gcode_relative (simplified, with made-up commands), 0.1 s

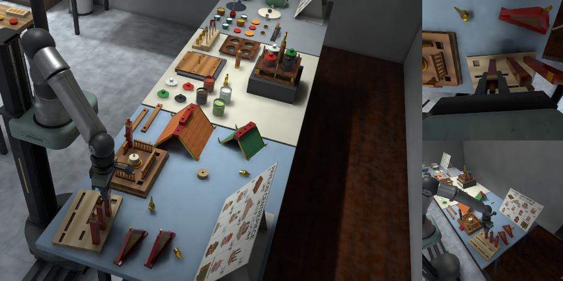R 448 -318 1000, 0 0 -100, 17 -99 0, 19. Base. Camera 990 -1183 2149, -17 73 -66, 95 31 10

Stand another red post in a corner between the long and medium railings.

G91 G1 X0.0 Y-0.1 Z12.0 A0.0 B0.0 C0.0 S0.2
